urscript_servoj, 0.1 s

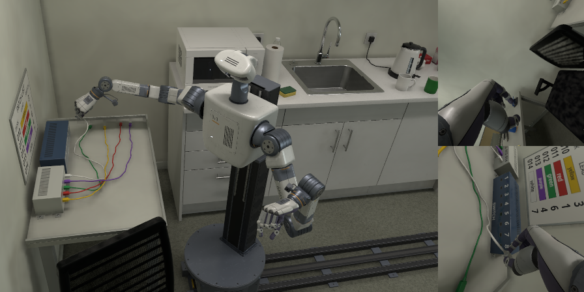R joints -39 57 61 80 78 -56 -68, 330 -795 122, 14 -52 -85, 97 25 0, 2, tips 15 35 124, 16 58 125, 7 45 62, -10 42 56, -22 41 51. L joints 6 32 56 134 70 -97 -43, 399 451 277, 58 22 -78, -73 56 -39, 15, tips 15 -26 124, 15 -69 125, 6 -44 74, -10 -41 66, -22 -39 59. Torso joints 659. Base. Camera 1280 930 1303, -63 -52 -57, -68 73 8
servoj([-0.6874, 1.0029, 1.0724, 1.3902, 1.3678, -0.9750, -1.1832]) # right
rq_move(250) # right
set_thumb([0.015, 0.035, 0.124]) # right
set_index([0.016, 0.058, 0.125]) # right
set_middle([0.007, 0.045, 0.062]) # right
set_ring([-0.010, 0.042, 0.056]) # right
set_little([-0.022, 0.041, 0.051]) # right
servoj([0.0974, 0.5527, 0.9795, 2.3453, 1.2232, -1.6867, -0.7497]) # left
rq_move(215) # left
set_thumb([0.015, -0.026, 0.124]) # left
set_index([0.015, -0.069, 0.125]) # left
set_middle([0.006, -0.044, 0.074]) # left
set_ring([-0.010, -0.041, 0.066]) # left
set_little([-0.022, -0.039, 0.059]) # left
set_torso([0.659])
set_base([0.000, 0.000, 0.0000])

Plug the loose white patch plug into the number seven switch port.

servoj([-0.6665, 0.9961, 1.0803, 1.3774, 1.5052, -1.0635, -1.3962]) # right
rq_move(255) # right
set_thumb([0.017, 0.059, 0.114]) # right
set_index([0.020, 0.036, 0.116]) # right
set_ring([-0.011, 0.041, 0.057]) # right
set_little([-0.021, 0.041, 0.052]) # right
set_little([-0.021, -0.039, 0.059]) # left
set_base([0.000, 0.000, 0.0001])
